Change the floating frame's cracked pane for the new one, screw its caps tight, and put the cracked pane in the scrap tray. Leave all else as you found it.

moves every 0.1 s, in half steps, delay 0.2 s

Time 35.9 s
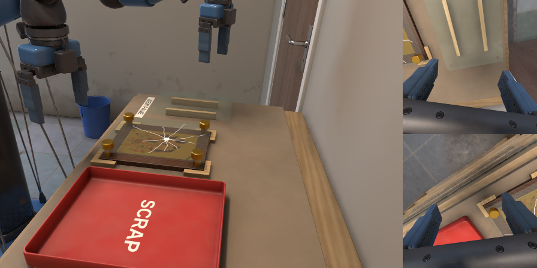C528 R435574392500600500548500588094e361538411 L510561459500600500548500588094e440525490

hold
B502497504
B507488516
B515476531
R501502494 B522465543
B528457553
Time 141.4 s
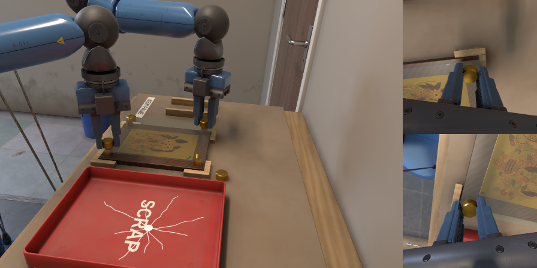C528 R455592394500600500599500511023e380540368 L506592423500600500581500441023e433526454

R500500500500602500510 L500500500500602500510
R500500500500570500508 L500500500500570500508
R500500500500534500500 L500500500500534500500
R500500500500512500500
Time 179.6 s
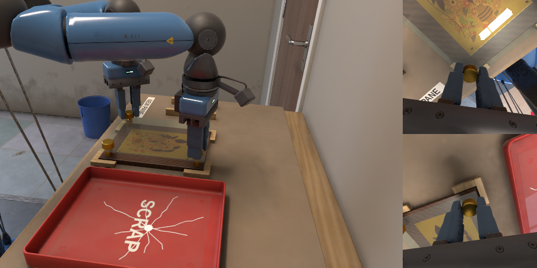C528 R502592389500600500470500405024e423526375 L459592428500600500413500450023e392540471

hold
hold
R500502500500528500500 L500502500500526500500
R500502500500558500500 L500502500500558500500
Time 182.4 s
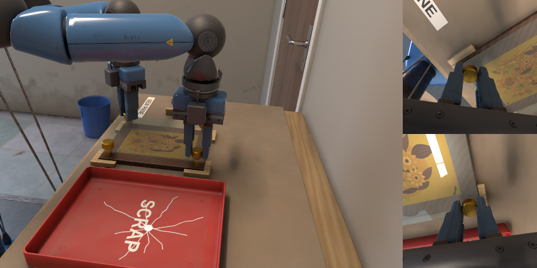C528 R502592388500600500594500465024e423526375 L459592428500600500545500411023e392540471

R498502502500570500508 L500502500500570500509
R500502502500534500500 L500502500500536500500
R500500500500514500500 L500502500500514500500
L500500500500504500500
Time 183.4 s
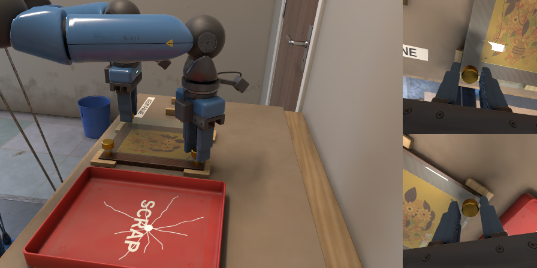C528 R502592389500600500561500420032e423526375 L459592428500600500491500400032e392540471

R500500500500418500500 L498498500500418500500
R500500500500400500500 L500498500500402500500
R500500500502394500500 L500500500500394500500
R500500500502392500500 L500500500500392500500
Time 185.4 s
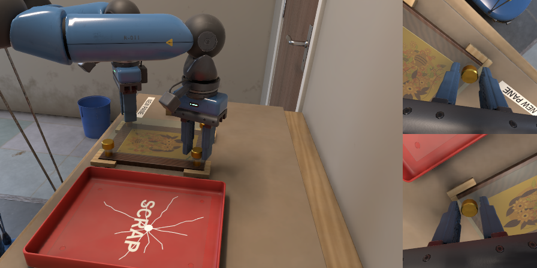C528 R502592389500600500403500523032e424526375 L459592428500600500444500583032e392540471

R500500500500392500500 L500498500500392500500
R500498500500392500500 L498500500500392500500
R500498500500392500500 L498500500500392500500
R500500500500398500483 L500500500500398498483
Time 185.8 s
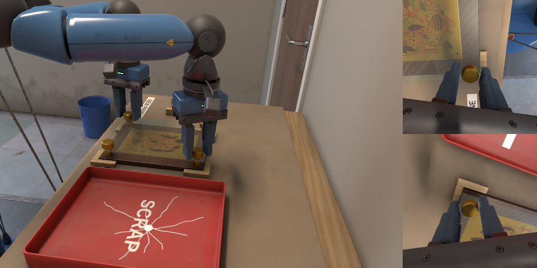C528 R502592389500600500418500443032e424526375 L460592428500600500401500514032e392540471

R500500500500430500500 L500500500500430498500
R500500500500466500500 L500498500500466500500
R500498500500488500500 L500498500500488500500
hold
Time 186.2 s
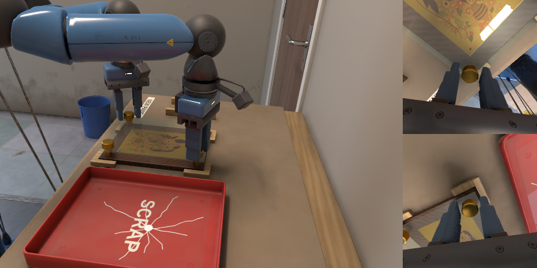C528 R502592389500600500467500405026e424526375 L459592428500600500412500453032e392540471

hold
hold
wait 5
R500498500500528500500 L500500500500526500500
R500498500500558500500 L500500500500558500500
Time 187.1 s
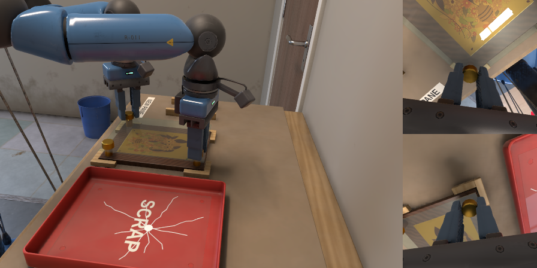C528 R502592389500600500470500405024e424526375 L459592428500600500413500450023e392540471

R500498500500582500500 L500500500500582500500
R500498500500598500500 L500500500500598500500
R500498500500606500500 L500500500500606500500
R500498500500608500500 L500500500500608500500
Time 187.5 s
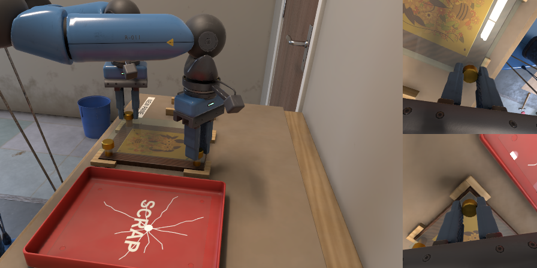C528 R502592389500600500422500438024e424526375 L459592428500600500400500507023e392540471

R500498500500608500500 L500500500500608500500
R500498500500608500500 L500500500500610500500
R500498500500610500500 L500500500500610500500
R500498500500608500500 L500500500500608500500
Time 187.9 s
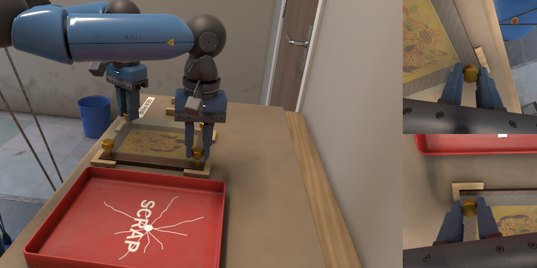C528 R502592389500600500401500516024e424526375 L459592428500600500438500579023e392540471

R500498500500608500500 L500500500500608500500
R500498500500608500500 L500500500500608500500
R500498500500608500500 L500500500500608500500
R500498500500608500500 L500500500500608500500
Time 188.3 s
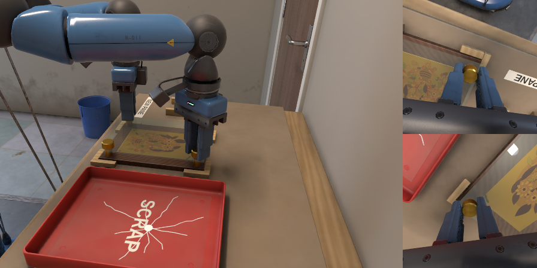C528 R502592389499600500446500584024e424526375 L459592428500600500517500599023e392540471

R500498500500608500500 L500500500500608500500
R500498500500610500500 L500500500500608500500
R500498500500610500500 L500500500500608500500
R500498500500608500500 L500500500500610500500
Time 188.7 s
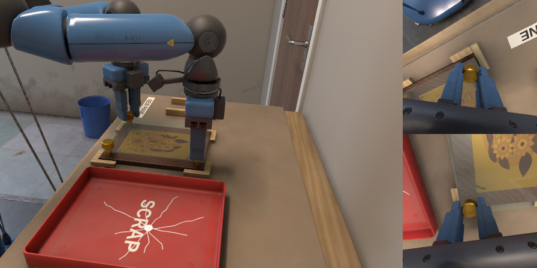C528 R502592389500600500526500597024e424526375 L459592428500600500584500554023e392540471

R500498500500608500500 L500500500500608500500
R500498500500608500500 L500500500500608500500
R500498500500608500500 L500500500500608500500
R500498500500608500500 L500500500500608500500
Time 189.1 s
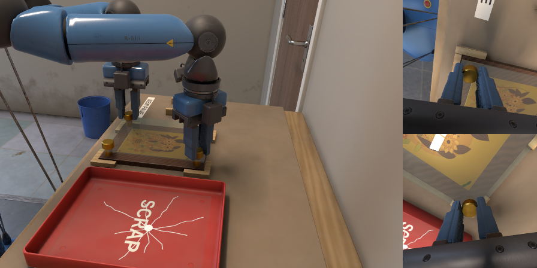C528 R502592389500600500589500546024e424526375 L459592428500600500596500473023e392540471

R500498500500608500500 L500500500500608500500
R500498500500608500500 L500500500500608500500
R500498500500608500500 L500500500500608500500
R500498500500602500510 L500500500500602500510
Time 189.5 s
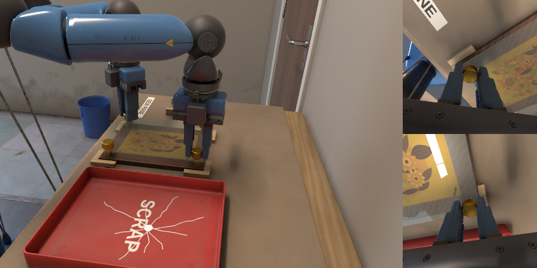C528 R502592389500600500594500465024e423526375 L459592428500600500545500411023e392540471

R500498500500570500508 L500500500500570500508
R500498500500534500500 L500500500500534500500
R500498500500512500500 L500500500500514500500
hold
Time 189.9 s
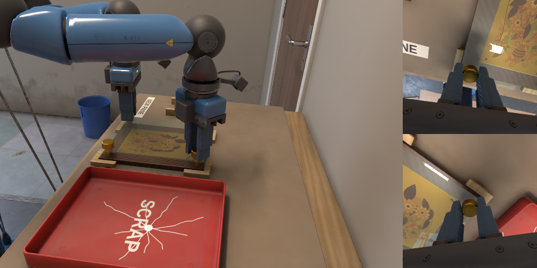C528 R502592389500600500562500422029e423526375 L459592428500600500493500400034e392540471

R498500500
hold
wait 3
R500500500500474500500 L498500500500472500500
R500498500500444500500 L498500500500442500500
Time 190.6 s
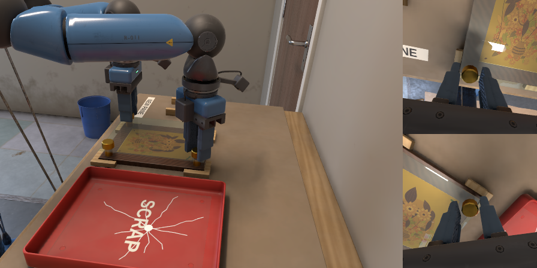C528 R502592389500600500561500421032e423526375 L460592428500600500491500400031e392540471

R500498500500418500500 L500500500500418500500
R500500500500400500500 L500498500500400500500
R500500500500394500500 L500498500500394500500
R500498500500392500500 L500500500500392500500
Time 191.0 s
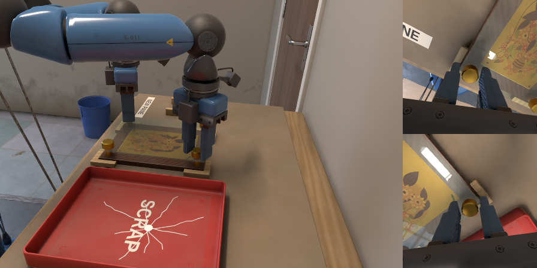C528 R502592389500600500591500459032e423526375 L459592428500600500539500408031e392540471

R498498500500392500500 L500500500500392500500
R498500500500392500500 L500500500500392500500
R500500500500392500500 L500500500500392500500
R500500500500392500500 L498500500500392500500
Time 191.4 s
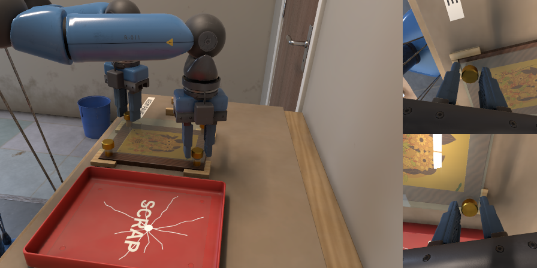C528 R502592389500600500592500540032e423526375 L459592428500600500594500467031e392540471

R500500500500392500500 L498498500500392500500
R500500500500392500500 L500498500500392500500
R500498500500392500500 L500500500500392500500
R500498500498392500500 L500500500500392500500
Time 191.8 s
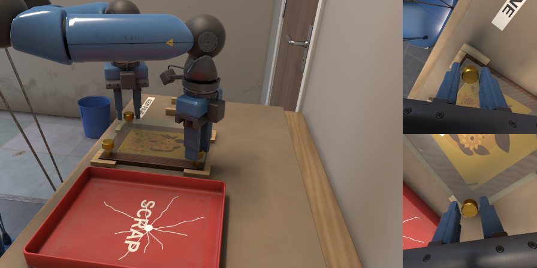C528 R502592389500600500532500595032e424526375 L459592428500600500588500548031e392540471

R500500500498392500500 L500500500500392500500
R500500500500392500500 L500500500500392500500
R500498500500392500500 L500500500500392500500
R500498500500392500500 L500498500500392500500
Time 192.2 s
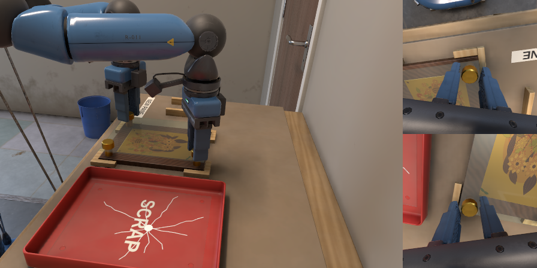C528 R502592389500600500451500587032e424526375 L459592428500600500523500597031e392540471

R498500500500392500500 L500498500500392500500
R500500500500392500500 L500500500500392500500
R500500500500392500500 L498500500500392500500
R500500500500392500500 L498500500500392500500
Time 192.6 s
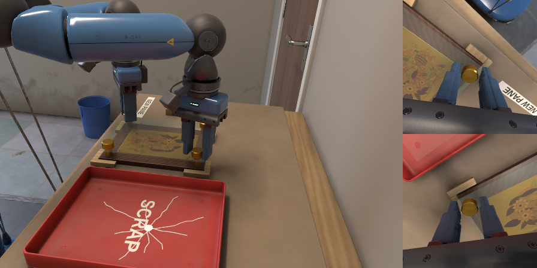C528 R502592389500600500403500523032e424526375 L460592428500600500444500583031e392540471

R500500500500392500500 L500500500500392500500
R500500500500392500500 L500500500500392500500
R500498500500392500500 L500498500500392500500
R500498500500398500483 L500498500500398500483
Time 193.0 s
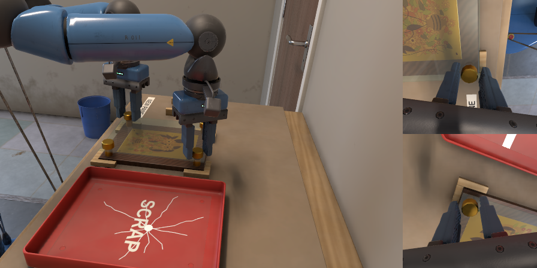C528 R502592389500600500418500443032e424526375 L459592428500600500401500514031e392540471

R498500500500430500500 L500500500500430500500
R498500500500466500500 L500500500500466500500
R500500500500488500500 L500500500500488500500
hold
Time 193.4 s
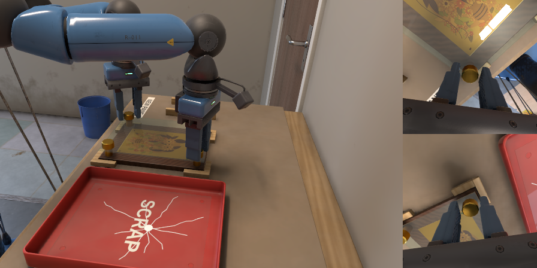C528 R502592389500600500469500405024e424526375 L459592428500600500413500451024e392540471

hold
hold
hold
R500498500500526500500 L500500500500528500500
R500498500500558500500 L500500500500558500500
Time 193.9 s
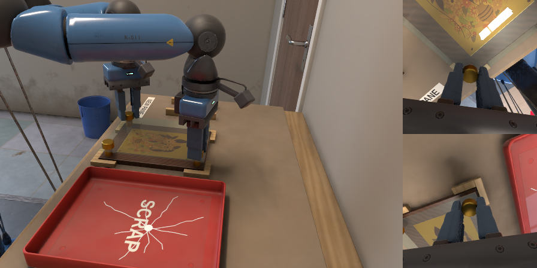C528 R502592389500600500470500405023e424526375 L459592428500600500413500450024e392540471

R500498500500582500500 L500500500500580498500
R500498500500600500500 L500500500500598498500
R500500500500606500500 L500500500500608500500
R500500500500608500500 L498500500500608500500
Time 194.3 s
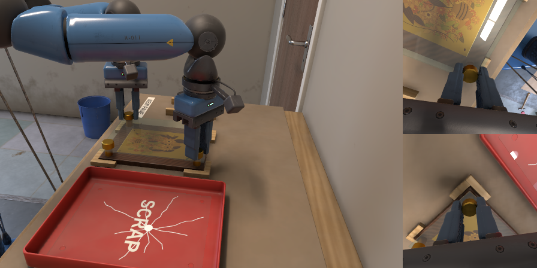C528 R502592389500600500422500438023e424526375 L459592428500600500400500507024e392540471

R500498500500608500500 L498500500500608500500
R500498500500608500500 L498500500500608500500
R500498498500608500500 L498500500500608500500
R500500498500608500500 L498500500500608500500
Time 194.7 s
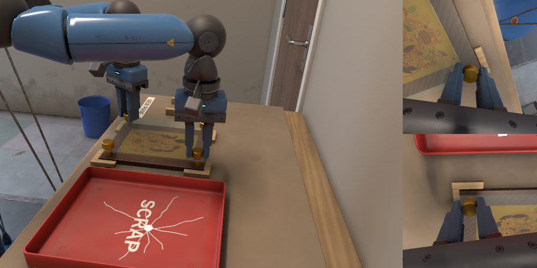C528 R502592389500600500401500516023e424526375 L460592428500600500438500579024e392540471

R500500498500608500500 L498500500500608500500
R498500500500608500500 L498500500500608500500
R498500500500608500500 L498500500500608500500
R498498500500608500500 L498500500500608500500
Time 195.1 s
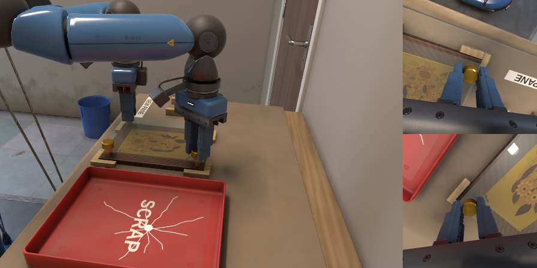C528 R502592389500600500446500584023e424526375 L460592428500600500517500599024e392540471

R498498500500608500500 L498500500500608500500
R498500500500608500500 L498500500500608500500
R498500500500608500500 L498500500500608500500
R498500500500608500500 L498500500500608500500
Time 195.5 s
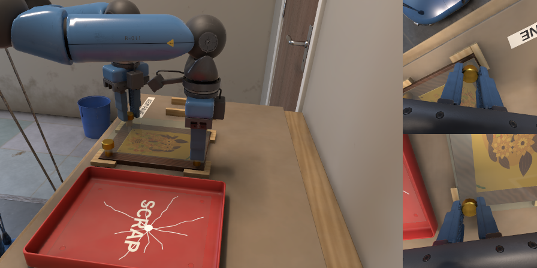C528 R502592388500600500526500597023e424526375 L460592428500600500584500554024e392540471

R498500500500608500500 L498500500500610500500
R498498500500610500500 L498500502500610500500
R498498502500608500500 L498500502500608500500
R498500502500608500500 L500500502500608500500
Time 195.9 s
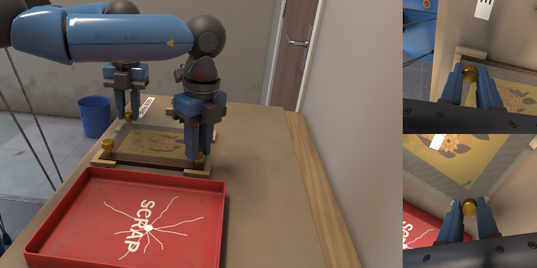C528 R502592388500600500589500546023e424526375 L459592428500600500596500473024e392540471

R498500502500608500500 L500500500500608500500
R498500502500608500500 L500500500500608500500
R500500502502608500500 L500500500500608500500
R500498502502602500510 L500500500500602500510
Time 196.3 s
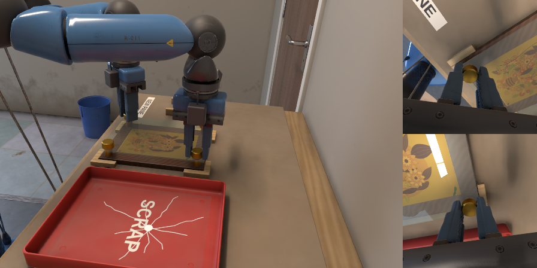C528 R502592388500600500594500465023e424526375 L459592428500600500545500411024e392540471

R500498502500570500509 L500500500500570500508
R500498502500534500500 L500500500500534500500
R500498502500512500500 L500498500500512500500
hold
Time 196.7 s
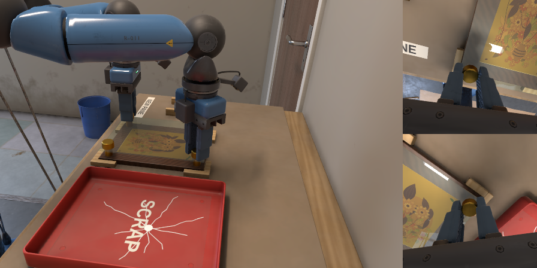C528 R502592388500600500562500421023e423526375 L459592428500600500492500400025e392540471

hold
hold
L500500500
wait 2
R500500500
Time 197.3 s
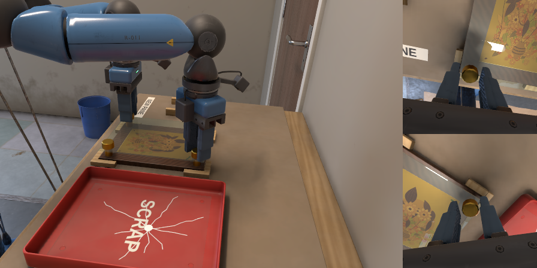C528 R502592389500600500561500421032e424526375 L459592428500600500491500400032e392540471

hold
R500500500
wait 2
R500500500500474500500 L498500500500474500500
R500500500500444500500 L498500500500444500500
R500500500500418500500 L500500500500418500500
R498500500500400500500 L500500500500400500500
